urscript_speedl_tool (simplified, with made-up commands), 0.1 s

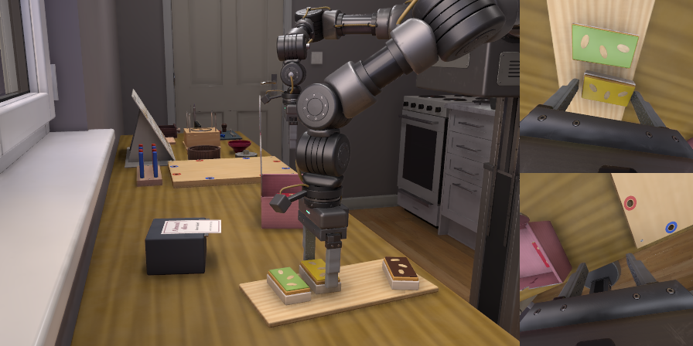R 100 260 1486, 0 100 0, -1 0 100, 70. L 107 367 802, 0 100 0, -26 0 97, 95. Camera 1206, 0 23 97, 100 0 0

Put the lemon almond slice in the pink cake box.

right: speedl(in_tool([0.000, 0.000, 0.000, 0.00, 0.00, 0.00]), a=5)
right: rq_move(93)
left: speedl(in_tool([0.000, 0.001, 0.030, 0.00, 0.00, 0.00]), a=5)
left: rq_move(39)
